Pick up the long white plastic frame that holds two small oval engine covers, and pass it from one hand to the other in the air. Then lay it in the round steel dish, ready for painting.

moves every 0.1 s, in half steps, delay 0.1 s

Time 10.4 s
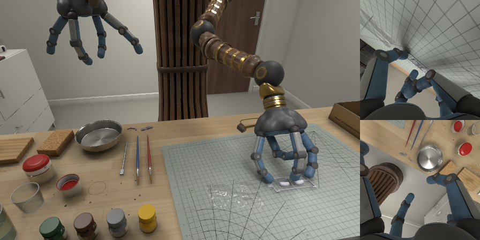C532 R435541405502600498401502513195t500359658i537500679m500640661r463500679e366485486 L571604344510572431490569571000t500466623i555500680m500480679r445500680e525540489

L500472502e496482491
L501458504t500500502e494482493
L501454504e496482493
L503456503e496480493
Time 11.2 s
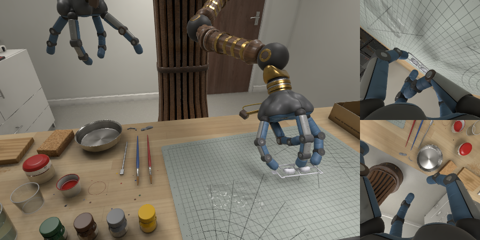C532 R435541405502600498401502513195t500359658i537500679m500640661r463500679e366485486 L572591344510572432490569571000t500465624i555501680m500480679r445501680e521534488

hold
R505498503 L498496507
R515502502499502494500 L484486518501504506500
R529504501499506486500 L469474531504510509500
R539506500499508482500 L453462543507514513500
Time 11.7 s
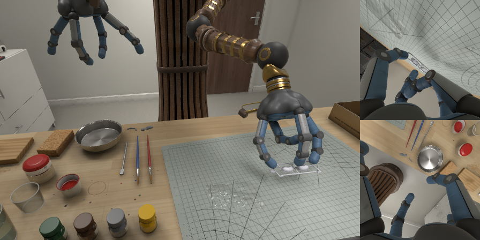C532 R437542405505600498401505514195t500359658i537500679m500640661r463500679e366487486 L569590347506573432490568572000t500466624i555501680m500480679r445501680e518534490

R548508500499510478500 L443456552508516516500e464476511
R552510501498510476500 L439454554509516518500e462472512
R555510498498512474500 L438454557511516518500e465470509
R557512498498512474500 L436452557511518518500e469468508
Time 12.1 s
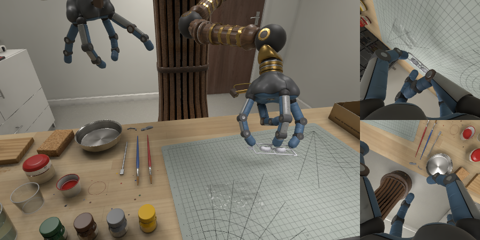C532 R446544405519598496404519521195t500359658i537500679m500640661r463500679e366494486 L558582356493576435490564576000t500465624i555501680m500480679r445501680e511530492

R558512500498510474500 L436452557511518518500e472466505
R558512500498510474500 L436452557511518518500e474466504
R558512500497512472500 L436452557511518518500e476466504
R556512500497512472500 L436452557511518520500e478466503
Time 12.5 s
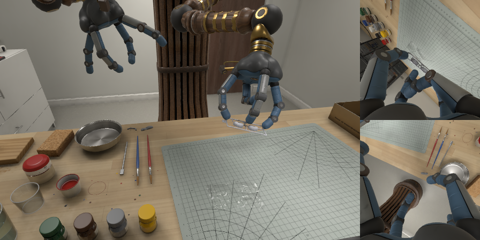C532 R459546404537593493412538528195t500359658i537500679m500640661r463500679e367505487 L543572368475578443493558581000t500465624i555501680m500480679r445501680e503524496

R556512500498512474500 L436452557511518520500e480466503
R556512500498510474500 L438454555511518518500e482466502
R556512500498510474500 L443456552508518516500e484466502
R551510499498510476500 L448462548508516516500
